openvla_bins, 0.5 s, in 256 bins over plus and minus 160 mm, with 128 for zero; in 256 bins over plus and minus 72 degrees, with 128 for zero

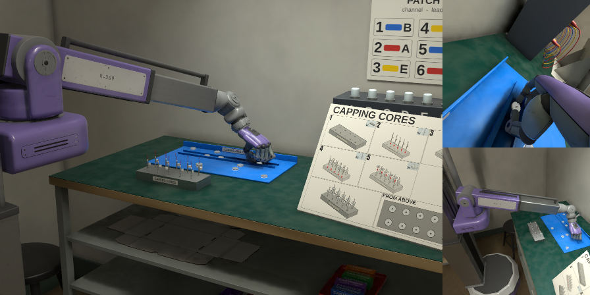R 126 60 1854, 0 97 26, 88 12 -46, 1, tips 18 32 104, 18 63 104, 7 34 83, -8 30 75, -17 31 67. Base. Camera 1341, 0 -97 -26

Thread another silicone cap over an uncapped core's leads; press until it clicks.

128 127 127 128 128 128 1 128 129 128 128 126 127 128 126 122 128 127 123 129 127 123 128 128 128
